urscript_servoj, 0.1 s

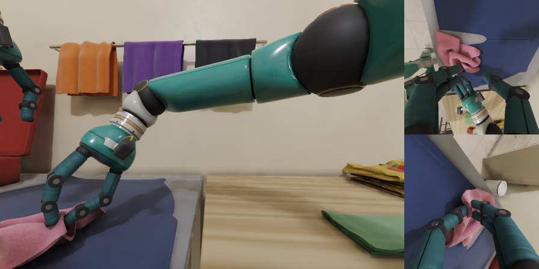R joints 119 11 -78 57 125 -73 -74, 416 241 844, -44 40 -80, -60 53 60, 2, tips 0 -14 147, 12 6 148, -12 6 147. L joints 112 110 -64 114 -65 88 35, 441 363 994, 16 -16 -98, 99 3 15, 40, tips 0 29 145, 12 -28 147, -12 -28 146. Torso joints 365. Base. Head 6 0. Camera 182 9 960, 100 10 0, 10 -100 0
servoj([2.0694, 0.1874, -1.3615, 0.9923, 2.1746, -1.2725, -1.2854]) # right
rq_move(250) # right
set_thumb([0.000, -0.014, 0.147]) # right
set_index([0.012, 0.006, 0.148]) # right
set_middle([-0.012, 0.006, 0.147]) # right
servoj([1.9463, 1.9251, -1.1208, 1.9917, -1.1416, 1.5272, 0.6072]) # left
rq_move(174) # left
set_thumb([0.000, 0.029, 0.145]) # left
set_index([0.012, -0.028, 0.147]) # left
set_middle([-0.012, -0.028, 0.146]) # left
set_torso([0.365])
set_base([0.000, 0.000, 0.0000])
set_head([0.0984, 0.0004])

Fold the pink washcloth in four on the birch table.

servoj([2.1238, 0.1993, -1.3672, 1.0120, 2.1693, -1.2965, -1.2414]) # right
rq_move(255) # right
set_thumb([0.000, 0.006, 0.138]) # right
set_index([0.012, -0.009, 0.141]) # right
set_middle([-0.012, -0.007, 0.141]) # right
servoj([1.9481, 1.9259, -1.1192, 1.9911, -1.1407, 1.5293, 0.6070]) # left
